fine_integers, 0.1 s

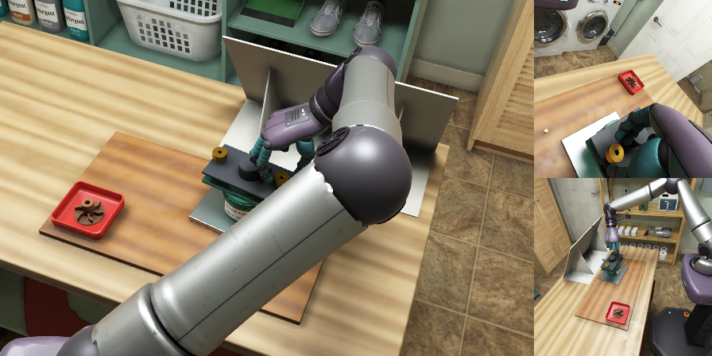R 526 -120 1033, 2 0 -100, -22 98 0, 32, tips 15 23 125, 24 70 126, 6 71 126, -10 41 66, -22 39 59. Base. Camera -229 -196 1836, 67 9 -73, 20 -98 6
52622,-11959,103256,-3472,31040,23,3246,1505,2303,12471,2396,7004,12588,650,7094,12573,-1000,4055,6554,-2158,3926,5927,0,0,0

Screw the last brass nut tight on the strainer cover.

52541,-11894,103075,-13467,28384,36,3285,1493,2315,12470,2396,6998,12590,651,7088,12575,-1002,4059,6569,-2137,3926,5928,-12,-1,1
